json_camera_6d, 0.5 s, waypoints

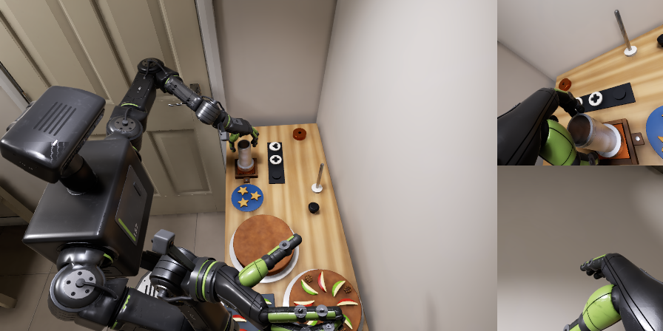R 86 149 414, 92 -39 4, 29 60 -75, 96, tips 15 -12 123, 21 106 124, 4 106 125, -13 107 122, -28 104 102. L -18 -74 1140, 5 62 78, -92 33 -20, 64, tips 15 -7 124, 24 -86 126, 6 -86 125, -10 -40 66, -21 -39 59. Base. Camera 992, -5 -62 -78
{"right": {"position": [0.086, 0.149, 0.414], "rotation": [-0.273, -0.700, -0.660, 0.285, 0.596, -0.751], "gripper": 0.096, "thumb": [0.015, -0.012, 0.123], "index": [0.021, 0.106, 0.124], "middle": [0.004, 0.106, 0.125], "ring": [-0.013, 0.107, 0.122], "little": [-0.028, 0.104, 0.102]}, "left": {"position": [-0.018, -0.074, 1.140], "rotation": [0.381, 0.712, -0.590, -0.923, 0.327, -0.201], "gripper": 0.064, "thumb": [0.015, -0.007, 0.124], "index": [0.024, -0.086, 0.126], "middle": [0.006, -0.086, 0.125], "ring": [-0.010, -0.040, 0.066], "little": [-0.021, -0.039, 0.059]}, "base": [0.000, 0.000, 0.000]}

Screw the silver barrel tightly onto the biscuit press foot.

{"right": {"position": [0.087, 0.150, 0.414], "rotation": [-0.273, -0.699, -0.661, 0.286, 0.597, -0.750], "gripper": 0.096, "thumb": [0.015, -0.012, 0.123], "index": [0.021, 0.106, 0.124], "middle": [0.004, 0.106, 0.125], "ring": [-0.013, 0.107, 0.122], "little": [-0.028, 0.104, 0.102]}, "left": {"position": [-0.017, -0.075, 1.140], "rotation": [0.951, 0.209, -0.227, -0.304, 0.758, -0.576], "gripper": 0.064, "thumb": [0.015, -0.006, 0.124], "index": [0.024, -0.086, 0.125], "middle": [0.006, -0.086, 0.125], "ring": [-0.010, -0.040, 0.066], "little": [-0.021, -0.039, 0.059]}, "base": [0.000, 0.000, 0.000]}
